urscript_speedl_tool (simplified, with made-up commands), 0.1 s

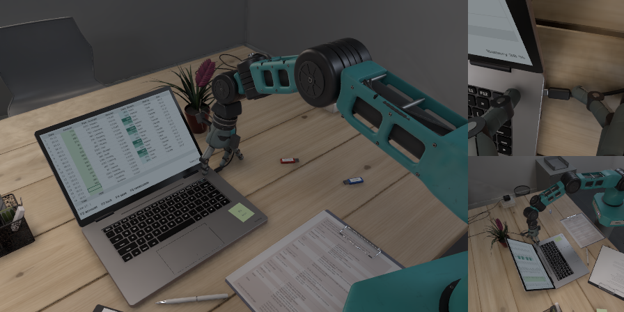R -45 655 772, -20 97 -11, 64 22 74, 51, tips 0 -33 122, 19 82 112, 0 32 123, -19 86 109. Camera 676, 1 63 78, 100 -1 0

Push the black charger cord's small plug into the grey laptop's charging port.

speedl(in_tool([-0.003, -0.007, 0.020, -0.01, 0.02, 0.08]), a=5)
rq_move(135)
set_thumb([0.000, 0.000, 0.000])
set_index([0.000, 0.000, 0.000])
set_middle([0.000, 0.000, 0.000])
set_ring([0.000, 0.000, 0.000])
